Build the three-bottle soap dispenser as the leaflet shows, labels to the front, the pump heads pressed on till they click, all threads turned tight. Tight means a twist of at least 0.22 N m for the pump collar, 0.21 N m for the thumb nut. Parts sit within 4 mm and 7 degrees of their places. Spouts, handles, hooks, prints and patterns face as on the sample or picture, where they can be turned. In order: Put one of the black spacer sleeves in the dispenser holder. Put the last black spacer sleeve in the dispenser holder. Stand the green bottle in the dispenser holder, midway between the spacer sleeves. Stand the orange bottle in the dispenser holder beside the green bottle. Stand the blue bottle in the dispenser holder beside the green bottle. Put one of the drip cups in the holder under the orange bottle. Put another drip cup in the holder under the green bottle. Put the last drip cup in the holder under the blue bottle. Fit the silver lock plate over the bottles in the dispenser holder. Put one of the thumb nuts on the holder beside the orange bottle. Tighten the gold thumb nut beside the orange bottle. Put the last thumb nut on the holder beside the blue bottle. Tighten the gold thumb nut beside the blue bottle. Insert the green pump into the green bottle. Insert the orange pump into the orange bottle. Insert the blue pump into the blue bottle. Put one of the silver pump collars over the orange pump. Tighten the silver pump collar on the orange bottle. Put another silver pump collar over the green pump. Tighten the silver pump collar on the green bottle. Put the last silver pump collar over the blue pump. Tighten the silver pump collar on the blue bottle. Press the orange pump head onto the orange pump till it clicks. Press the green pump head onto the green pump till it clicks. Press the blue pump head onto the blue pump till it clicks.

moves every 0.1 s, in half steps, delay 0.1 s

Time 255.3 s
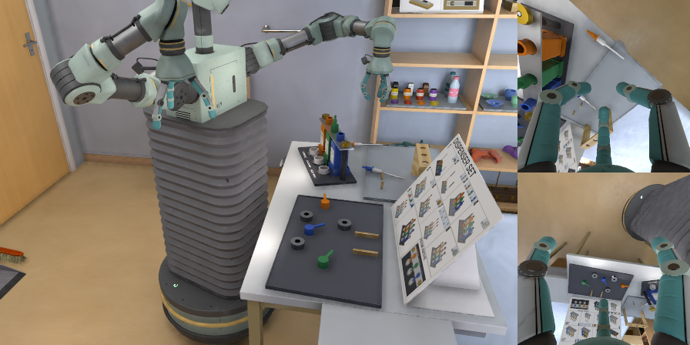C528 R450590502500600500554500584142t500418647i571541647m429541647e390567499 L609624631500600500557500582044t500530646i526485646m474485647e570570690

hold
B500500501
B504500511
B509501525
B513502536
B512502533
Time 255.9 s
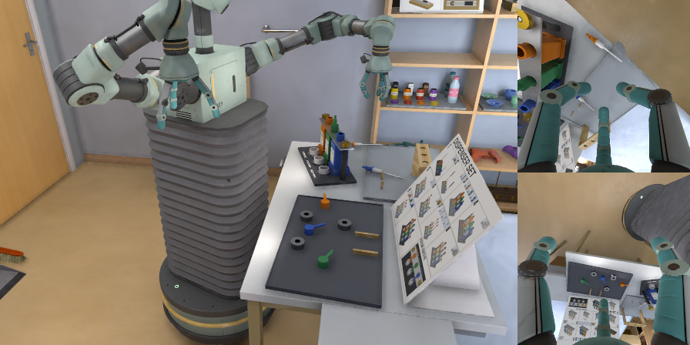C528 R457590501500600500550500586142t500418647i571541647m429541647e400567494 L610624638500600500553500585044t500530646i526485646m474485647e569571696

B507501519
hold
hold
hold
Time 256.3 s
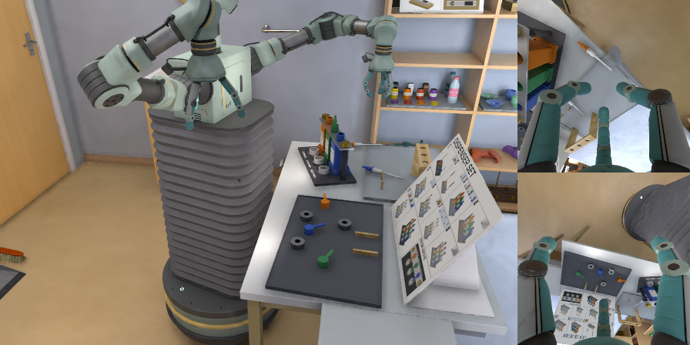C528 R467590501499600500546500589142t500418647i571541647m429541647e406567492 L613625644500600500549500587044t500530646i526485646m474485647e568570700

hold
hold
hold
hold
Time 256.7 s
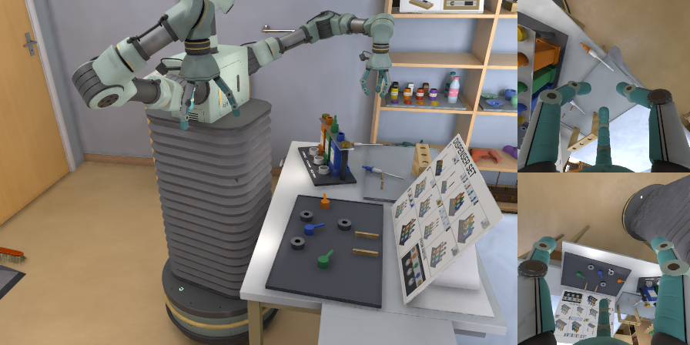C528 R466590501500600500546500589142t500418647i571541647m429541647e406567492 L612624644500600500549500587044t500530646i526485646m474485647e568571699

hold
hold
hold
hold
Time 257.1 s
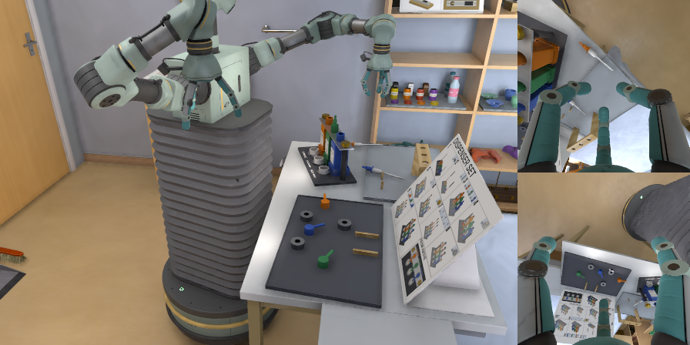C528 R466590501500600500546500589142t500418647i571541647m429541647e406567492 L612624644500600500549500587044t500530646i526485646m474485647e568570699

hold
L496504502500514500500t500501500i501500500
L493510503500530500500
L488522503500558500500
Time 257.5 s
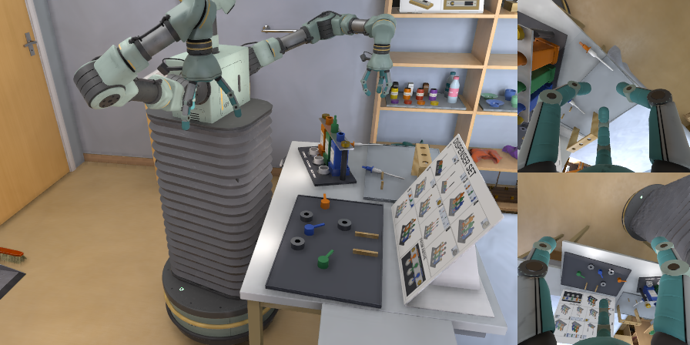C528 R466590501500600500546500589142t500418647i571541647m429541647e406567492 L612625644500600500552500585044t500530646i526485646m474485647e568571700

L483530503500580500500
L480538503500596500500
L479540505500602500500
L479540505500606500500
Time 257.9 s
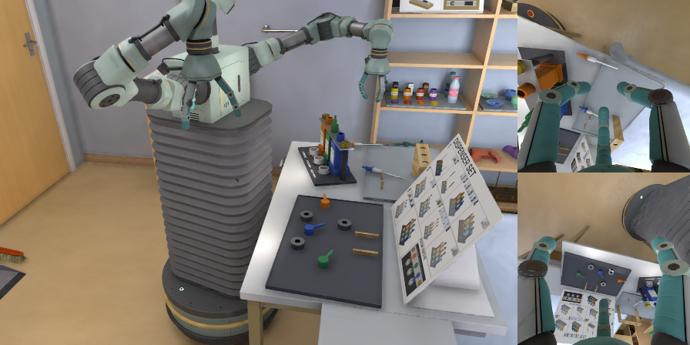C528 R466590501500600500546500589142t500418647i571541647m429541647e406567492 L610630644500600500585500553045t500531646i526485646m474485647e568573702

L479540505498606499500
L480540503498606499500
L480540503500606500500
L479540502500606500500
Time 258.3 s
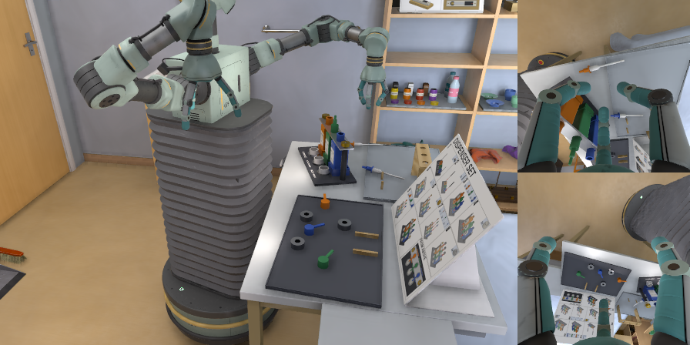C528 R466590501500600500546500589142t500418647i571541647m429541647e406567492 L607637645500600500600500495045t500531646i526485646m474485647e568576704

L479540502500606500500
L478540504500604500500
L479540505500604500500
L479540505500604500500
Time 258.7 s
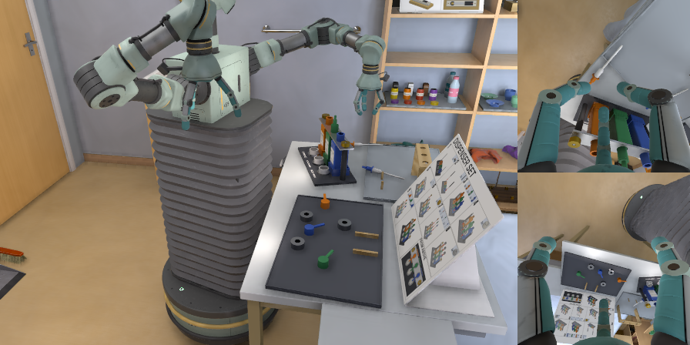C528 R466590501500600500546500589142t500418647i571541647m429541647e406567492 L603644645500600500579500438045t500531646i526485646m474485647e568578706

L480540503500606500500e500508503
L480540503500606500500e500508503
L480540503500606500500e502508501
L480540503500606500500e502510501
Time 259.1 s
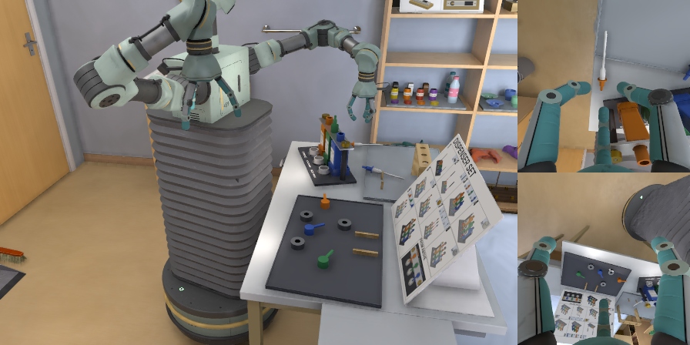C528 R466590501500600500546500589142t500418647i571541647m429541647e406567492 L600652645500600500529500404045t500531646i526485646m474485647e568579707

L480540503500606500500e502510501
L480540503500606500500e503512500
L480540503500604500500e503512500
L480540503500604500500e503512500
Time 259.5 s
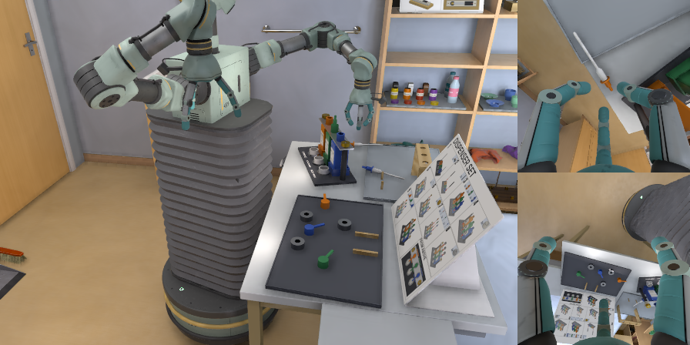C528 R466590501500600500546500589142t500418647i571541647m429541647e406567492 L597659646500600500468501405045t500531646i526485646m474485647e568581707

L480540503499604502500e503512500
L479540505499604502500e503512500
L480538503499602502500e505508493
L483532503500584500500e505508493
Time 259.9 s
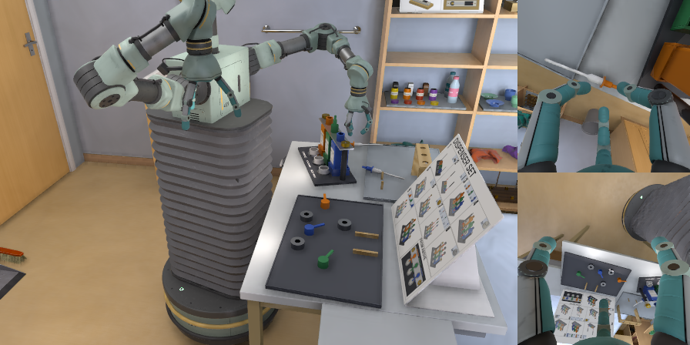C528 R466590501500600500546500589142t500418647i571541647m429541647e406567492 L594666646500600500420500441045t500531646i526485646m474485647e568583707

L487522501500562500500
L492512501500536500500
hold
hold
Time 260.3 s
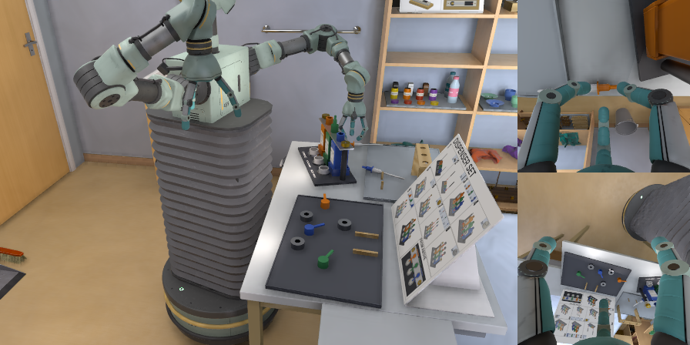C528 R466590501500600500546500589142t500418647i571541647m429541647e406567492 L592670646500600500404500472045t500531646i526485646m474485647e568584707

hold
hold
L499506502
L502516501
L502530501498500499500
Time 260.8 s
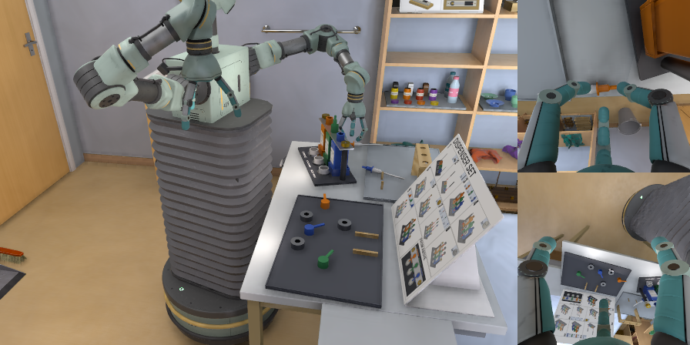C528 R466590501500600500546500589142t500418647i571541647m429541647e406567492 L592671646500600500404500473045t500531646i526485646m474485647e569584706

L502538501
L500538503
L500532503
L499518502
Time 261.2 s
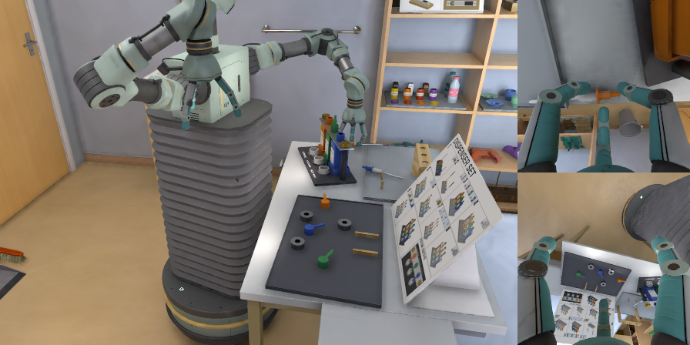C528 R466590501500600500546500589142t500418647i571541647m429541647e406567492 L593678646500600500404500473045t500531646i526485646m474485647e569588706

hold
hold
Lt500496500i497502500m505503499
L499498502t500495500i496502500
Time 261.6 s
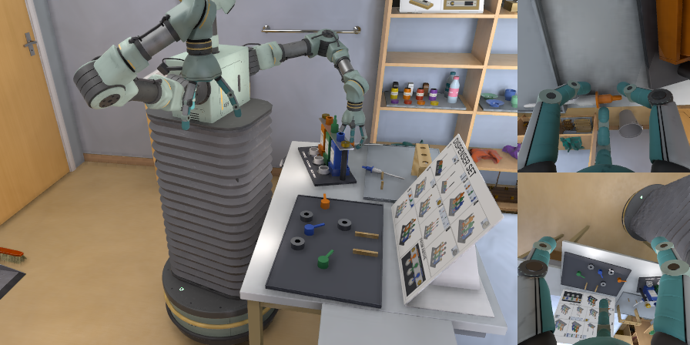C528 R466590501500600500546500589142t500418647i571541647m429541647e406567492 L593679646500600500404500473044t500530646i526485646m474485647e570589706

Li496502500
Lt500495500i496502500m504502500
Lt500495500i496502500m504502500
Lt500495500i496502500
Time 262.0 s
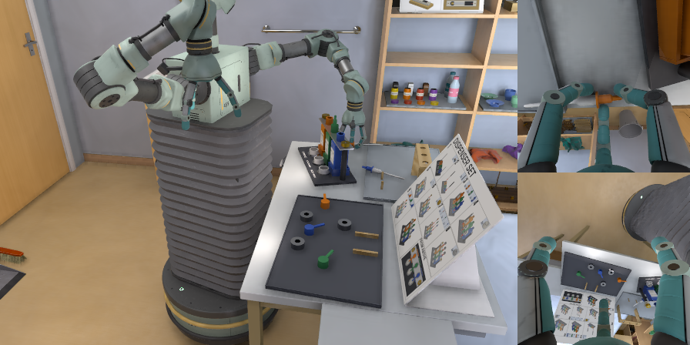C528 R466590501500600500546500589142t500418647i571541647m429541647e406567492 L593679646500600500404500473032t500523646i521488646m480488646e570589706

Lt500495500i496502500m504502500
Lt500495500i496502500m504502500
Lt500495500i496503500m504502500
Lt500495500i496503500m504502500
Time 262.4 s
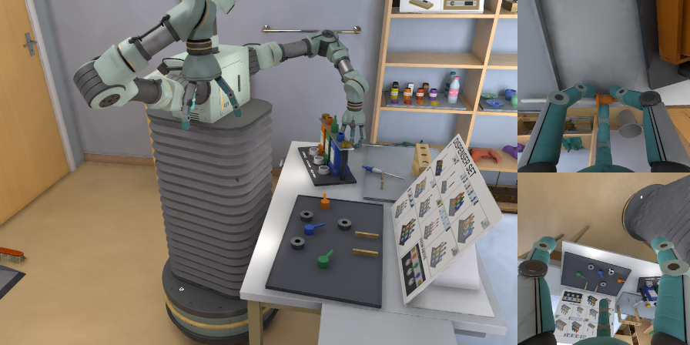C528 R466590501500600500546500589142t500418647i571541647m429541647e406567492 L593679646500600500404500473022t500517646i518490647m483490647e570589706

Lt500495500i498501500m501500500
Lt500499500i498501499m502501499
Lt500497498i494503497m507504497
Lt500496497i491504496m510506495
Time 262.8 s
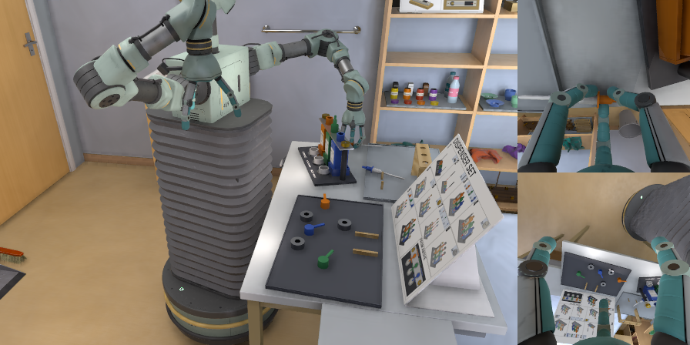C528 R466590501500600500546500589142t500418647i571541647m429541647e406567492 L593679646500600500404500473019t500515647i517491647m483491647e570589706

hold
Lt500496498m510505495
Li492501497m510504496
hold
hold
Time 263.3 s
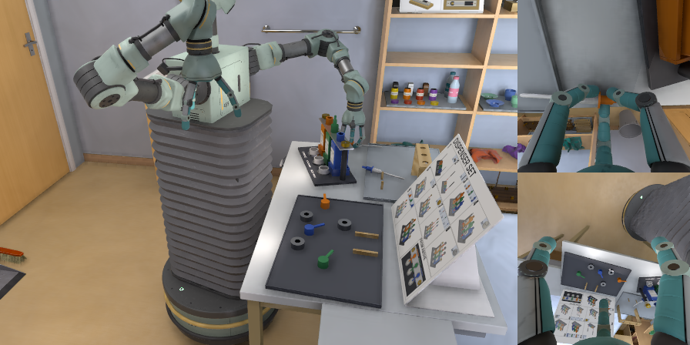C528 R466590501500600500546500589142t500418647i571541647m429541647e406567492 L593679646500600500404500473016t500513645i515493646m484492647e570589706

L500492500498496503500
L500486500495492511500t500497499i492500497
L497478500486484522500
L494470498481476533500i491500497
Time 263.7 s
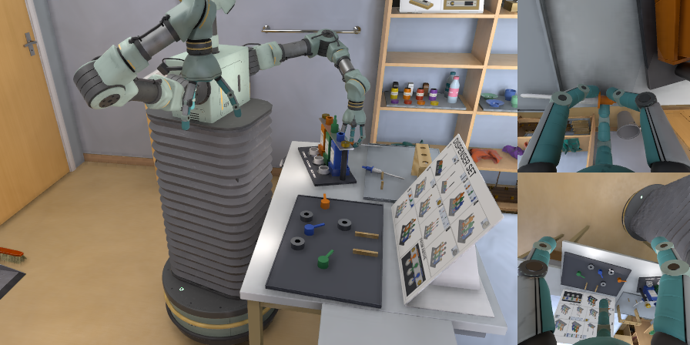C528 R466590501500600500546500589142t500418647i571541647m429541647e406567492 L593677646495600497405494469016t500513645i515492646m484491647e569589706

L488454496475470541500
L483438490473468545500
L476416485473468547500m511504495
L470400481477470550500
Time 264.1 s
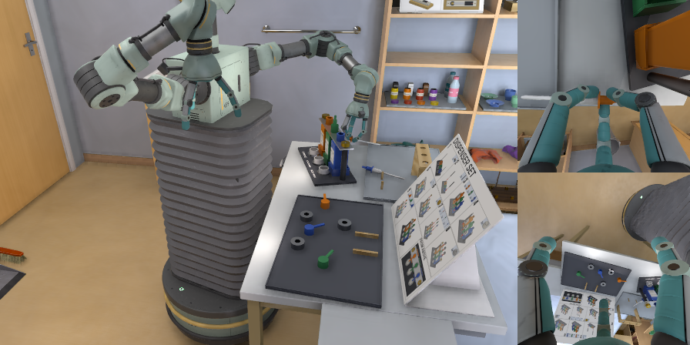C528 R466590501500600500546500589142t500418647i571541647m429541647e406567492 L590668644473594480417466456016t500513645i515492646m483491647e567590711

L463386476479472549500t500498499
L460380474483476547500
L460380474485476546500m511503495e495478504
L460382474485478546500
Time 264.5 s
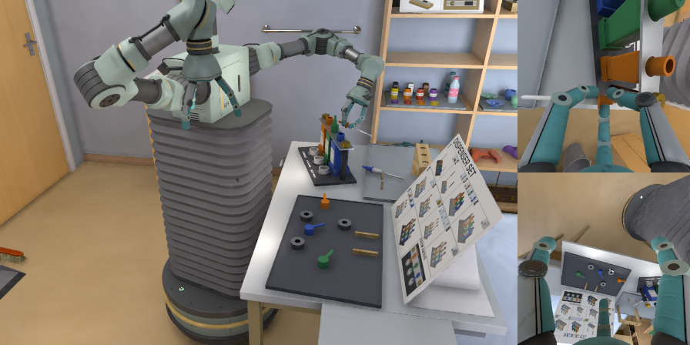C528 R466590501500600500546500589142t500418647i571541647m429541647e406567492 L583649639453581464437441450016t500513645i515492646m484491647e566588713

L460384474485478548500
L460384474488480551500
L460384474489482553500
L460388474489482556500t500499500m512504495
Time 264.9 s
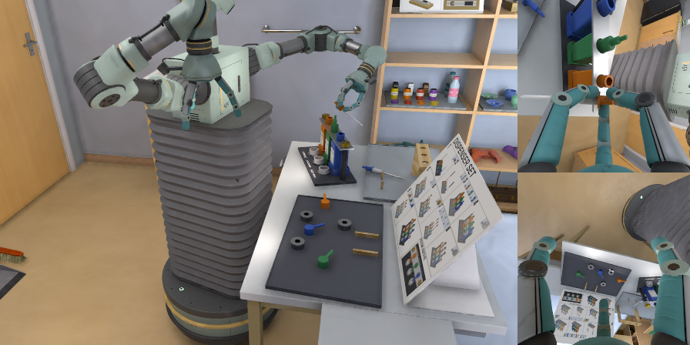C528 R466590501500600500546500589142t500418647i571541647m429541647e406567492 L576629634438562452463423448016t500513645i515492646m484491647e565585714

L461400475490484559500e502502497
L466416478490484562500e501506498
L473436483490488562500e506518495
L476454485492490563500m512503495e506526495
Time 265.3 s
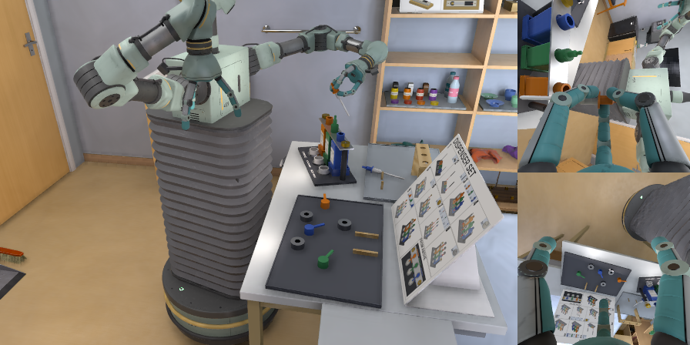C528 R466590501500600500546500589142t500418647i571541647m429541647e406567492 L570613630426535443497413451016t500513646i515492646m484491647e565586714

L483472490493492561500
L486488492492494559500i492501497
L490500497495496548500t499499499
L494504501494496535500t499499499
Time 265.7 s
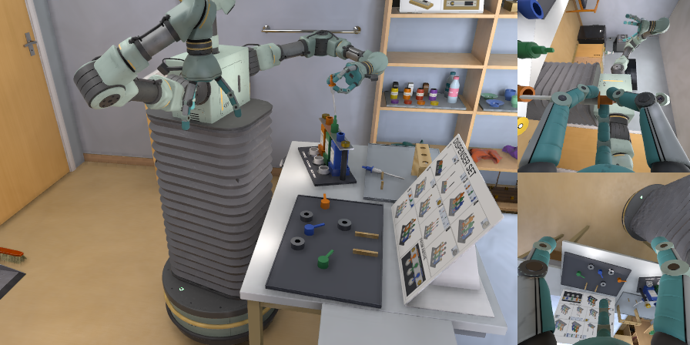C528 R466590501500600500546500589142t500418647i571541647m429541647e406567492 L568609628421506439528415456016t500513646i515492646m484491647e566592714

L496504502498498520500t499499499
Lt499499500
Lt499499500
hold
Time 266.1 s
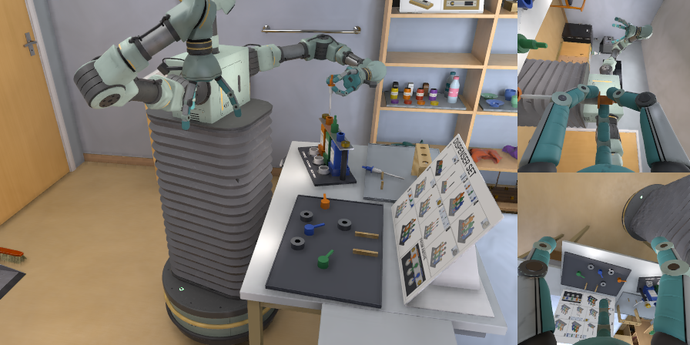C528 R466590501500600500546500589142t500418647i571541647m429541647e406567492 L568610628422498438537418457017t500513646i515492646m484491647e566594714

hold
L499502502
L500506500499500502500
L500510500
L500512500
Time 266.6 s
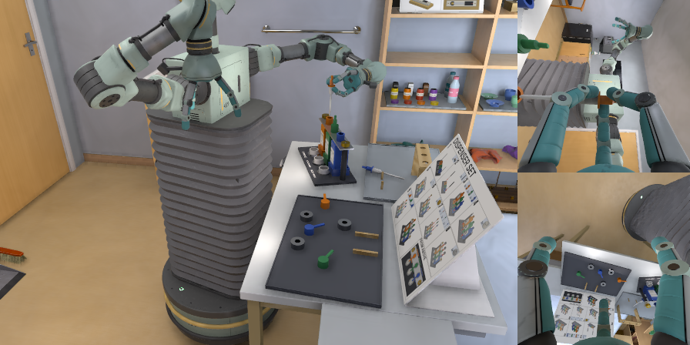C528 R466590501500600500546500589142t500418647i571541647m429541647e406567492 L568611628422497438537418457017t500513646i515492646m484491647e566595713

L499512502
L499512502t499498499
L499512502t499498499
L499508502m512504495
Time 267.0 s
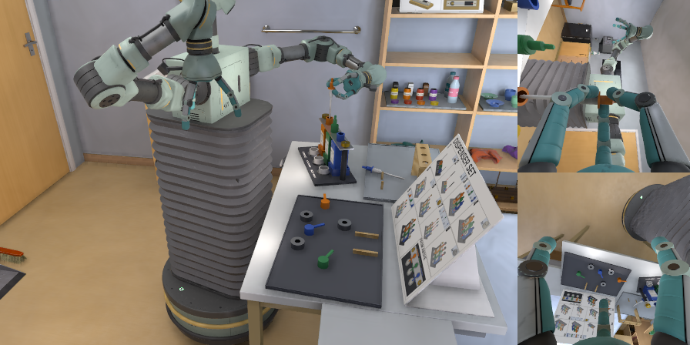C528 R466590501500600500546500589142t500418647i571541647m429541647e406567492 L568613628422497438537418457016t500513646i515492646m484491647e566596713

hold
Lt499499500
Lt499499500
hold
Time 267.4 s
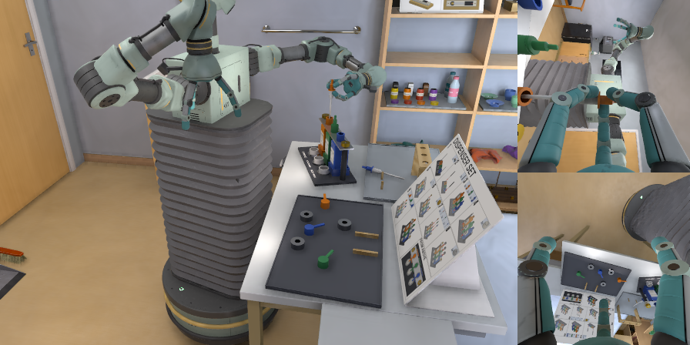C528 R466590501500600500546500589142t500418647i571541647m429541647e406567492 L568614628422497438537418457016t500513646i515492646m484491647e567597713

hold
L497512500
L496528499
L496552499501500498500t499498499
L496568499502500497500t499498499e510520483
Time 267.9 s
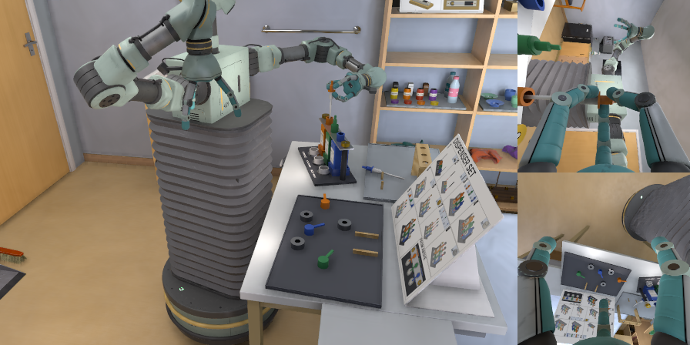C528 R466590501500600500546500589142t500418647i571541647m429541647e406567492 L568617628422497438537418457016t500513646i515492646m484491647e567599712

L496576499503500495500
L494574501505500493500t499499499
L496560502t499499499
L498546503t499499499
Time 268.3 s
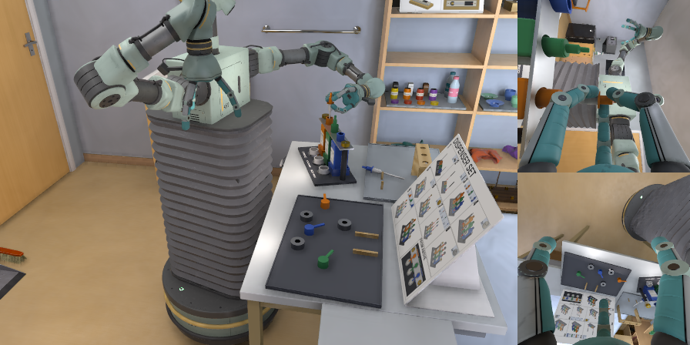C528 R466590501500600500546500589142t500418647i571541647m429541647e406567493 L568630627422500438535418456016t500513646i515492646m484491647e568602710

L499534502501500498500t499499500
L499526502i494500498m509503496
L499516502i498500499m503501499
Lt500501500i501500500m499500500
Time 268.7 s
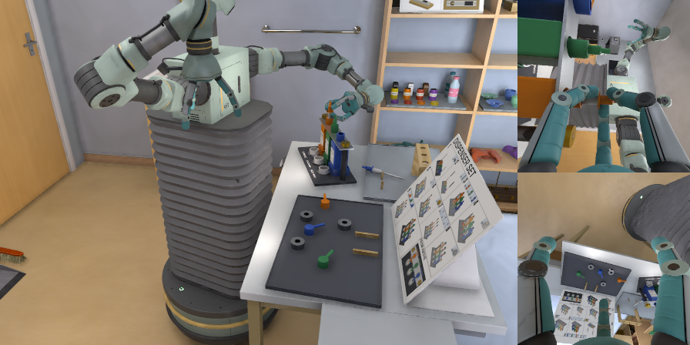C528 R466590501500600500546500589142t500418647i571541647m429541647e406567493 L568636628422501438534418455017t500513646i515492646m484491647e568605709

L497500500t500502500i502499500m498499500
Lt500504500i503498500m497498500
Lt500505500i504497500m497498500
Lt500513500i511492500m491494499
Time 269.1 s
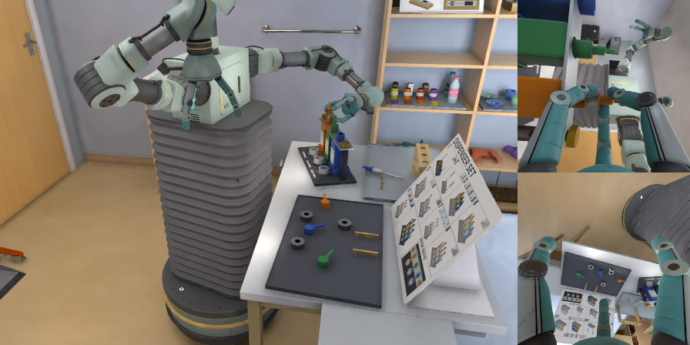C528 R466590501500600500546500589142t500418647i571541647m429541647e406567493 L568637628422501438534418455022t500516646i517492646m481490647e568605709

Lt500512500i512491500m493496499
Li512490501m495497500
Li508492500
Li504495500
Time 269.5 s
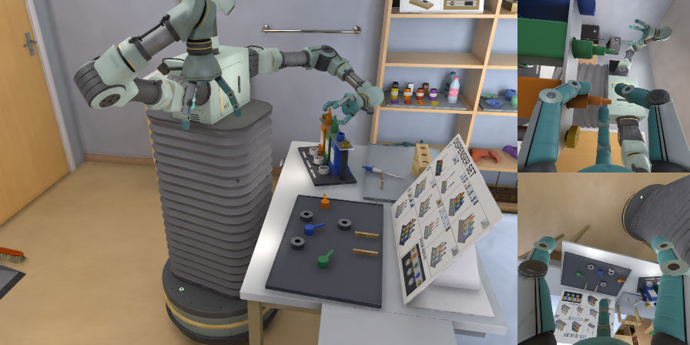C528 R466590501500600500546500589142t500418647i571541647m429541647e406567493 L568637628422501438534418455045t500529646i529484646m474485646e568605709

Lt500501501
L499500502i501497501
L500500500
L503500500i500498501
L506498502i499498501
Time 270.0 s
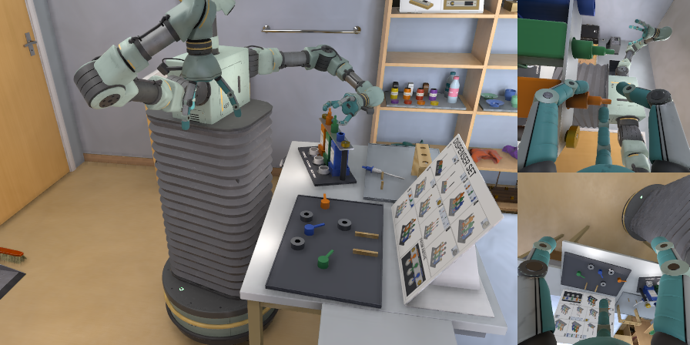C528 R466590501500600500546500589142t500418647i571541647m429541647e406567493 L568637627422502438534418455046t500530647i529483646m474485647e569605709

L511496508
L515488513i499499501
L517478517i497502500
L518456520i497503500
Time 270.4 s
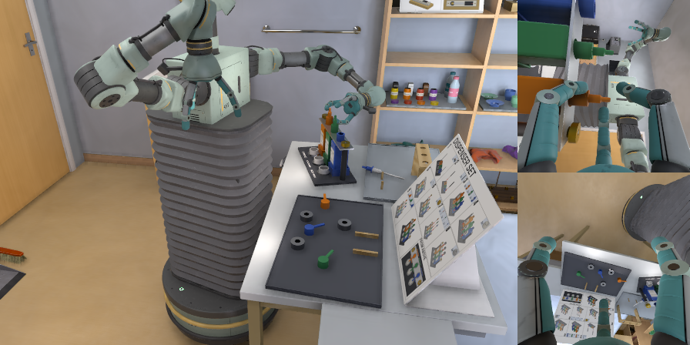C528 R466590501500600500546500589142t500418647i571541647m429541647e406567493 L570635629422501438534418455046t500530647i528482647m474485647e569605708

L518436520e497468508
L514432518
L508444513
L504468508
